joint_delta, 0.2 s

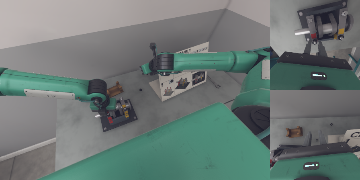R joints 70 66 -84 131 -145 64 67, 561 -262 220, 69 11 -71, 16 -99 1, 25. L joints 94 17 -114 120 -98 68 82, 401 13 133, 0 0 -100, -36 -93 0, 25. Torso joints 780. Base. Head -22 54. Camera 123 -30 682, 54 -22 -81, -37 -93 0

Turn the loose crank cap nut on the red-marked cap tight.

R499500499499498499501500 L485505513498493516806500 T501 B500500500 E500500
